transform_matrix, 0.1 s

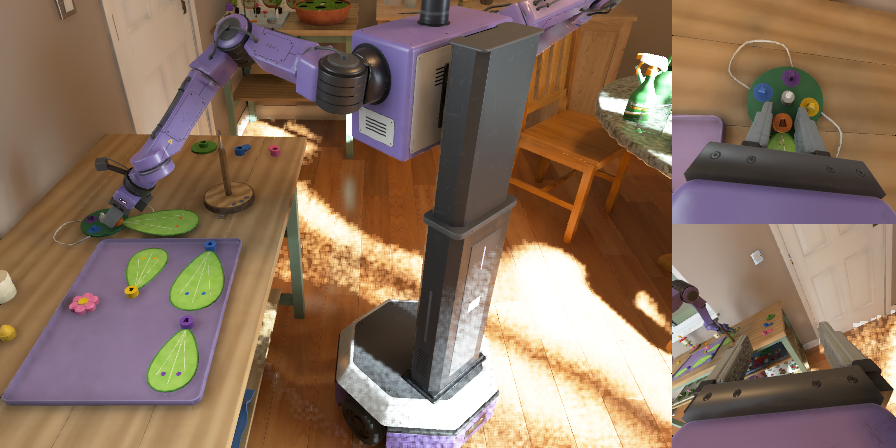R 303 -361 993, 72 69 -7, 64 -71 -29, 94. L 462 643 807, 51 43 -75, 65 -76 0, 33. Base. Camera -678 894 1507, 62 -52 -58, -65 -76 -1
right matrix: 0.248 0.643 0.724 0.303 -0.163 -0.709 0.686 -0.361 0.955 -0.288 -0.071 0.993; gripper: 0.094
left matrix: 0.567 0.650 0.505 0.462 0.487 -0.760 0.431 0.643 0.664 0.002 -0.748 0.807; gripper: 0.033
base: 0.000 0.000 0.000

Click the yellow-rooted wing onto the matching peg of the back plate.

right matrix: 0.247 0.643 0.724 0.303 -0.163 -0.709 0.686 -0.361 0.955 -0.288 -0.070 0.993
left matrix: 0.569 0.650 0.503 0.462 0.489 -0.760 0.428 0.643 0.661 0.003 -0.750 0.811; gripper: 0.039
